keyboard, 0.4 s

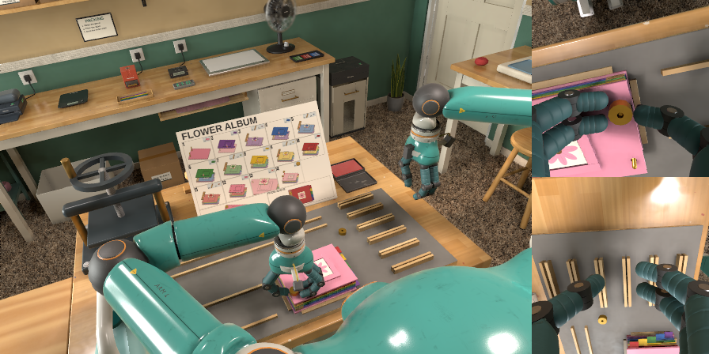R 310 609 745, -1 100 1, 34 1 -94, 30, tips 0 -24 145, 12 23 146, -12 23 147. L -7 704 525, 1 100 1, -100 1 -8, 21, tips 0 20 129, 12 -18 131, -12 -18 131. Base. Camera 1638, -6 59 81, 100 10 0

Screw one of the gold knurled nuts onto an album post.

L> f1 e1 x11 thumb 0 -6 0 index 0 4 0 middle 0 5 0
